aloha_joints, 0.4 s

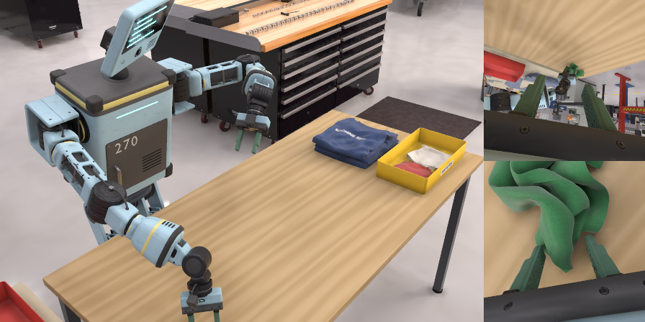R joints 85 12 -104 34 -108 57 76, 676 -260 26, 33 -23 -92, -66 -75 -5, 56. L joints 100 82 -87 128 -66 49 149, 385 235 298, 27 -69 -67, 93 37 0, 51. Torso joints 505. Base. Camera 1406 -871 1138, -59 63 -51, 74 68 -2
[1.741, 1.429, -1.515, 2.227, -1.157, 0.848, 2.599, 0.46, 1.487, 0.213, -1.821, 0.593, -1.879, 0.992, 1.321, 0.51, 0.505, 0.000, 0.000, 0.000]

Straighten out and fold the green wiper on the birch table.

[1.741, 1.429, -1.516, 2.228, -1.157, 0.847, 2.598, 0.46, 1.487, 0.212, -1.821, 0.593, -1.880, 0.991, 1.322, 0.14, 0.505, 0.000, 0.000, 0.000]
